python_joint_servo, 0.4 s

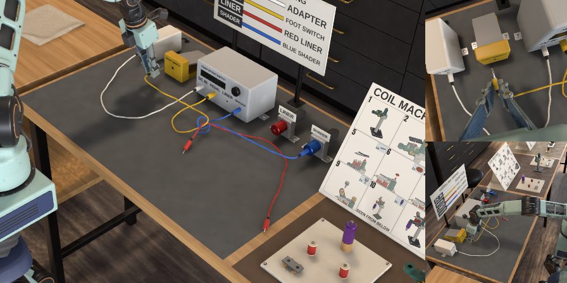R joints -50 57 -49 82 47 46 -7, 652 200 55, 28 -2 -96, -3 -100 1, 13. Torso joints 371. Base. Camera -510 -1113 1175, 58 53 -62, 70 -72 5
arm.servo_j([-0.870, 0.987, -0.854, 1.431, 0.823, 0.799, -0.123])
arm.gripper.move(0.013)
torso.move(0.371)
base.move(0.000, 0.000, 0.000)

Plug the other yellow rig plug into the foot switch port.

arm.servo_j([-0.858, 0.994, -0.844, 1.420, 0.832, 0.789, -0.127])
arm.gripper.move(0.006)
